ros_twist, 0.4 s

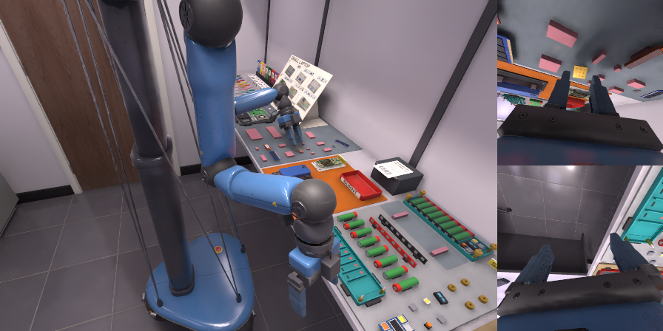R 241 -532 88, 12 -23 -97, 89 46 0, 94. L 455 131 43, 26 -52 -81, 90 44 0, 34. Base. Camera 33 -763 602, 18 79 -59, 98 -21 3

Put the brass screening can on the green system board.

right_twist: {linear: {x: 0.000, y: 0.000, z: 0.000}, angular: {x: 0.00, y: 0.00, z: 0.00}}
right_gripper: {position: 0.094}
left_twist: {linear: {x: 0.005, y: -0.012, z: -0.018}, angular: {x: -0.01, y: -0.03, z: -0.01}}
left_gripper: {position: 0.034}
cmd_vel: {linear: {x: 0.000, y: 0.000}, angular: {z: 0.000}}
